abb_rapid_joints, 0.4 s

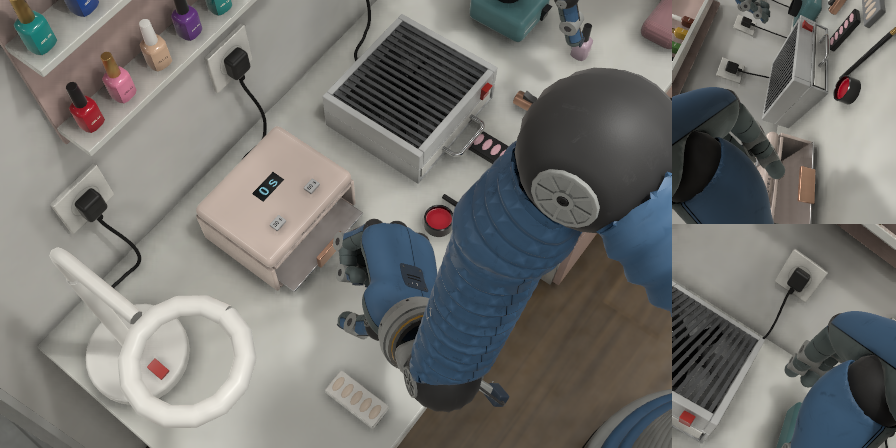R joints 127 9 9 100 37 14 -46, 768 -263 929, 0 0 -100, 100 0 0, 154, tips 26 -17 196, 37 167 199, 7 168 200, -22 168 194. L joints 117 -2 -10 114 -37 60 -30, 702 259 870, 56 15 -81, -48 86 -17, 49, tips 27 -23 198, 27 -126 200, 11 -70 120, -18 -65 106. Torso joints 328. Camera 368 609 1978, 33 -33 -88, -78 -63 -6
T_ROB_R: MoveAbsJ [126.5,9.2,8.5,100.1,37.3,13.9,-46.0], vmax, fine, tool0;
T_ROB_R: g_MoveTo 153.6;
T_ROB_R: Set_thumb [26.4,-17.3,196.4];
T_ROB_R: Set_index [37.1,167.0,198.5];
T_ROB_R: Set_middle [7.0,167.8,199.6];
T_ROB_R: Set_ring [-22.0,168.4,193.7];
T_ROB_L: MoveAbsJ [117.2,-1.9,-10.0,114.4,-36.9,60.1,-30.5], vmax, fine, tool0;
T_ROB_L: g_MoveTo 49.2;
T_ROB_L: Set_thumb [26.8,-23.2,198.3];
T_ROB_L: Set_index [26.7,-126.4,199.7];
T_ROB_L: Set_middle [10.7,-70.1,119.8];
T_ROB_L: Set_ring [-18.1,-64.7,106.4];
Set_torso [327.9];

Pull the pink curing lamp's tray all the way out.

T_ROB_R: MoveAbsJ [126.5,9.3,8.5,100.2,37.3,13.9,-46.0], vmax, fine, tool0;
T_ROB_R: Set_thumb [26.3,-17.3,196.4];
T_ROB_R: Set_ring [-22.1,168.4,193.7];
T_ROB_L: MoveAbsJ [111.0,-4.7,-12.9,105.7,-45.5,64.6,-38.5], vmax, fine, tool0;
T_ROB_L: g_MoveTo 49.4;
T_ROB_L: Set_thumb [26.7,-23.3,198.3];
T_ROB_L: Set_index [26.5,-126.5,199.0];
T_ROB_L: Set_middle [10.6,-70.4,119.9];
T_ROB_L: Set_ring [-18.1,-64.4,105.9];
